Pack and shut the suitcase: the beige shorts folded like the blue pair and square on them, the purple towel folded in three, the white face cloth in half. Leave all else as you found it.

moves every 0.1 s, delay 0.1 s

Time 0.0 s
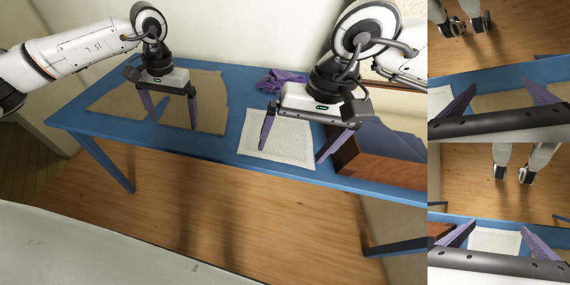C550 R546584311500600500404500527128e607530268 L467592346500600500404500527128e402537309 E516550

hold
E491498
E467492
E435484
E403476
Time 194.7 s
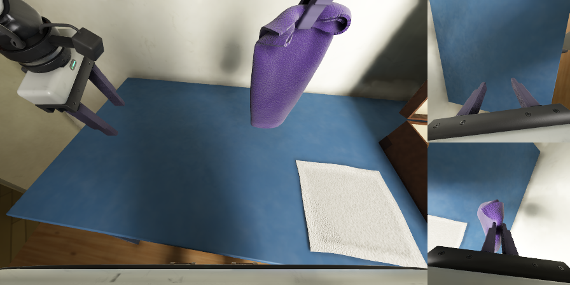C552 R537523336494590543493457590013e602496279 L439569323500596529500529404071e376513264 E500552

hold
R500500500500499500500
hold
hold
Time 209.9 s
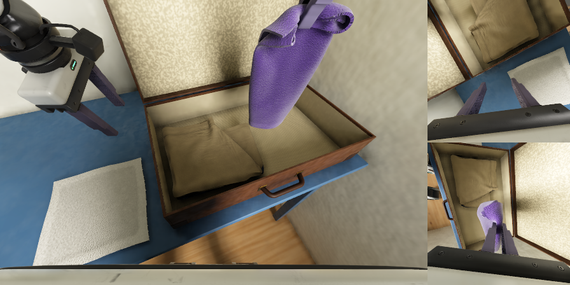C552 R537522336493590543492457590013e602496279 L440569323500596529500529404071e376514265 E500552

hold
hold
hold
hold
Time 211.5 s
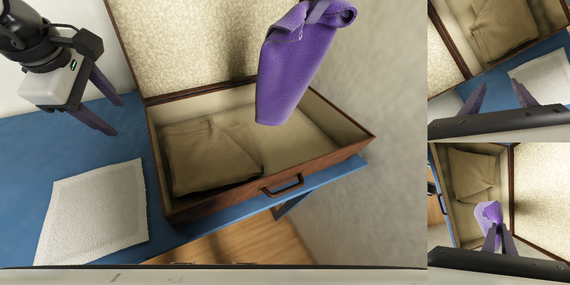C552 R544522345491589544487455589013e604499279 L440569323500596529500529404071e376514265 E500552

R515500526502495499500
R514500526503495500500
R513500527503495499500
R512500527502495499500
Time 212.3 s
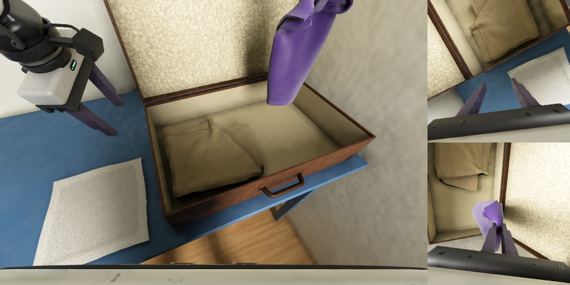C552 R555524369486587547473451583013e600504285 L440569323500596529500529404071e376514264 E500552

R506512527502497500500
R505514526503497499500
R502516524503497499500
R499517524503497499500
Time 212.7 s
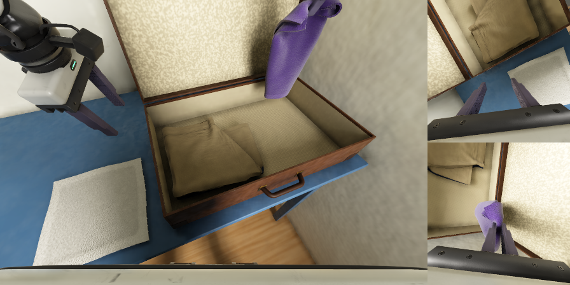C552 R557530381485586548469449580013e596507289 L440569323500596529500529404071e376514265 E500552

R496519522
R494521520
R494523517
R495525514
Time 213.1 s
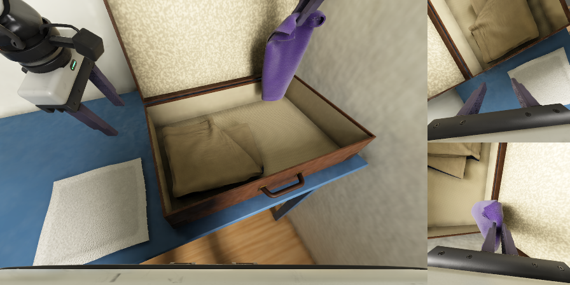C552 R555539390484586549467448579013e591511293 L440569323500596529500529404071e376514265 E500552

R497526509
R499527504
R500529499
R502528495
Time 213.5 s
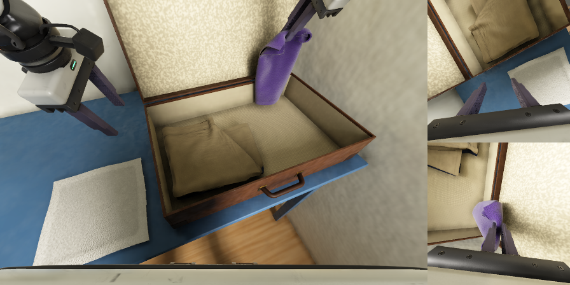C552 R554551394484585550467448579013e593517294 L440569323500596529500529404071e376514265 E500552

R505524488499499500500
R507520481498499500500e522506488
R508517477498500500500
R509516475497500499500
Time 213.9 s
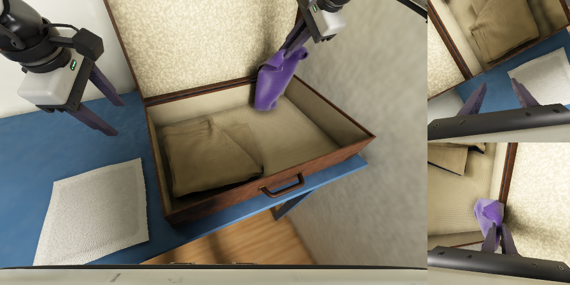C552 R556562387484586549467449579013e603521289 L440569323500596529500529404071e375514265 E500552

R509517475496500499500
R509518477496500499500
R509517478496500499500
R507515480497499499500
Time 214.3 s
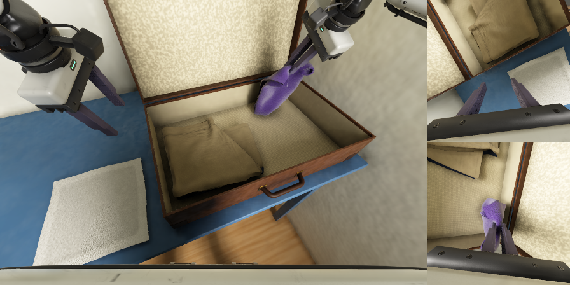C552 R560569377486588545467453582013e611524284 L440569323500596529500529404071e375514265 E500552

R505511485498499499500
R504508491498500499500
R502504496
hold
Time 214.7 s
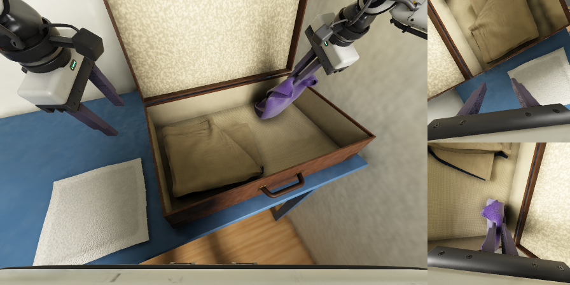C552 R563574371487590542466456583013e613525282 L440569323500596529500529404071e375514265 E500552

hold
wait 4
R502503496499500499500
R503508491498500499500
R505512487497500499500
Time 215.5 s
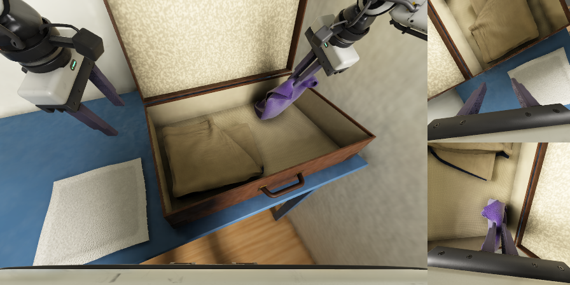C552 R563575370488590541466457584013e614525281 L440569323500596529500529404071e376514265 E500552

R506514485497500499500
R506514484496500499500
R506515484496500499500
R506516484496500499500
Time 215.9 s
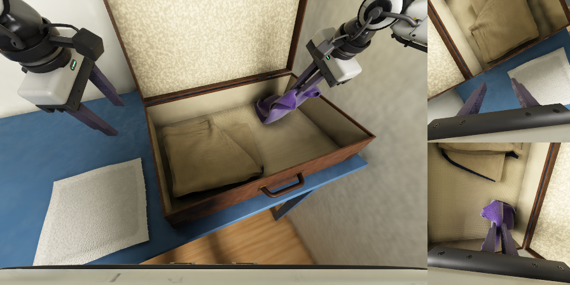C552 R566581363489592537465462586013e617527278 L440569323500596529500529404071e376514265 E500552

R506516484497500499500
R506516485496500499500
R506516485495500498500
R505517485495500498500
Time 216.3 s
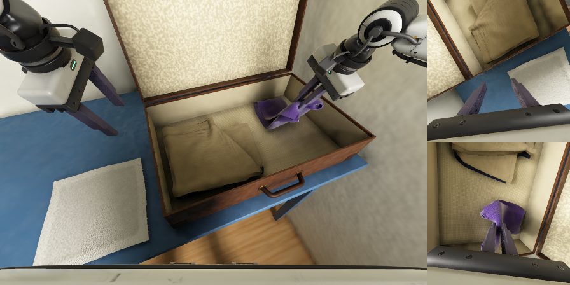C552 R568588356491594532465467588013e620530275 L440569323500596529500529404071e375514265 E500552

R506517486496501498500
R506517486495500498500
R505518486495500498500
R504517487495500498500
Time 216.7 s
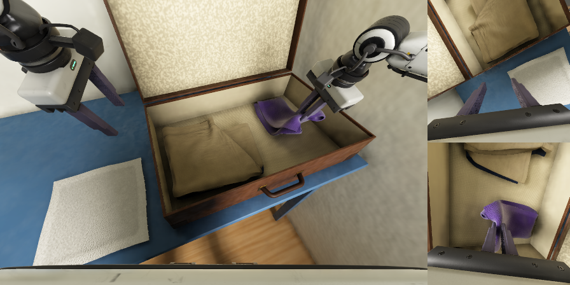C552 R571596350494597525464475590013e621532274 L440569323500596529500529404071e375514265 E500552

R504515489496500499500
R503511492497500499500e501498498
R502508495498500499500e500497500
R501503498
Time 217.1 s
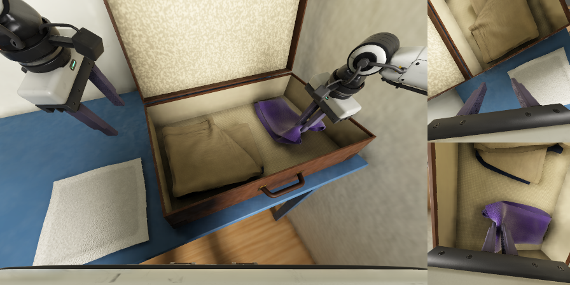C552 R572601346496598520464480591012e621531273 L440569323500596529500529404071e376513265 E500552

hold
hold
hold
hold
R501502497499500500500
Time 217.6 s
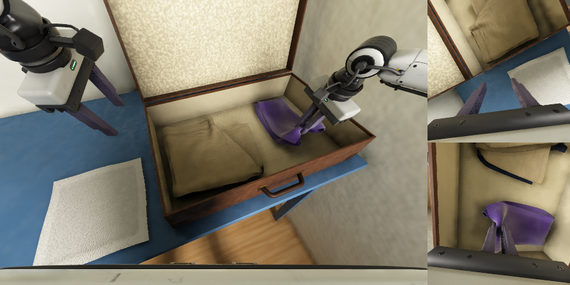C552 R573603345496598519464481591012e621532273 L440569323500596529500529404071e376514265 E500552

R502506495498500499500
R503510492497501499500
R504512491496501499500
R504512490496500499500
